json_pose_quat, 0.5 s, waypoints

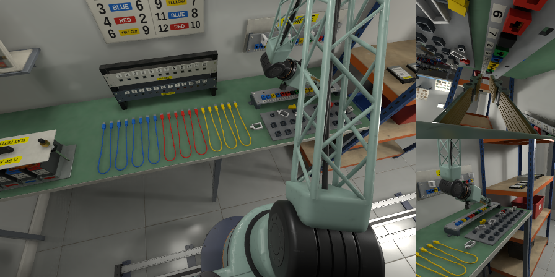R 656 -510 942, 0 -88 -47, 100 4 -6, 25. Base. Camera 48 195 1579, 53 -12 -84, -22 -98 0
{"arm": {"position": [0.656, -0.510, 0.942], "rotation": [0.350, 0.585, 0.629, -0.374], "gripper": 0.025}, "base": [0.000, 0.000, 0.000]}

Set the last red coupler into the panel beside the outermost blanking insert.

{"arm": {"position": [0.603, -0.540, 0.958], "rotation": [0.149, 0.555, 0.790, -0.213]}}
